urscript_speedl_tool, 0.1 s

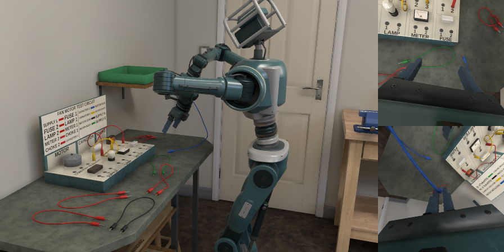R -38 404 1985, -46 88 10, -75 -33 -58, 11. L -83 520 1825, -45 86 23, 46 0 89, 90. Base. Camera 701, 0 27 96, 100 -1 0

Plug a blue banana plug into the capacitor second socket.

speedl(in_tool([-0.018, 0.025, -0.061, 0.13, -0.21, 1.16]), a=5) # right
rq_move(254) # right
speedl(in_tool([-0.032, 0.067, 0.017, 0.00, 0.06, 0.02]), a=5) # left
rq_move(47) # left
set_base([0.000, 0.000, 0.00])
